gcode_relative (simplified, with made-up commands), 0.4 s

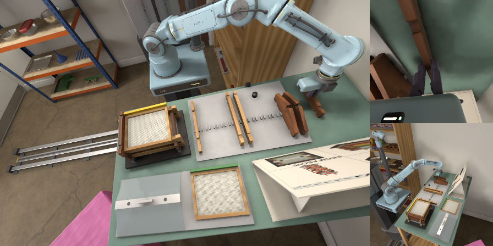R 439 578 38, 1 0 -100, -1 100 0, 11. Base. Camera 821 139 650, -51 -11 -86, 11 98 -19

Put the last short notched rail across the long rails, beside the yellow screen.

G91 G1 X0.3 Y-0.4 Z14.2 A0.0 B0.0 C0.0 S0.5
